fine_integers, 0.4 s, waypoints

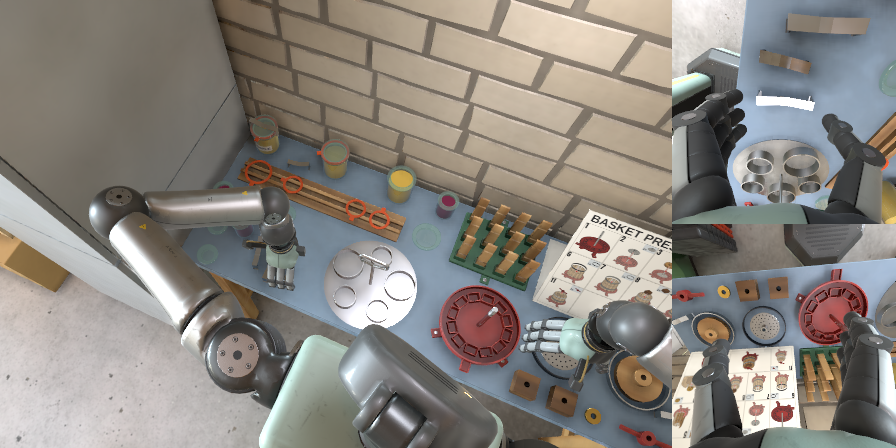R 351 -290 267, -1 0 -100, 0 100 0, 126, tips 0 -75 145, 23 74 147, 0 74 147, -23 74 147. L 348 345 72, 0 0 -100, 97 24 0, 91, tips 0 55 145, 23 -54 147, 0 -54 146, -23 -54 146. Base. Camera 8 40 1291, 37 18 -91, 41 -91 -1
35068,-29036,26731,4,-31340,29,12610,0,-7533,14508,2303,7365,14673,0,7365,14673,-2303,7365,14673,34811,34545,7164,-19409,-24666,19,9149,0,5528,14478,2303,-5373,14654,0,-5391,14622,-2303,-5364,14634,0,0,0

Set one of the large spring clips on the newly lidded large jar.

35089,-29034,26726,2,-31338,29,12610,0,-7528,14510,2303,7360,14675,0,7360,14675,-2303,7360,14675,35069,34511,7188,-19402,-24670,24,9145,0,5545,14479,2303,-5445,14628,0,-5368,14623,-2303,-5419,14612,0,7,0
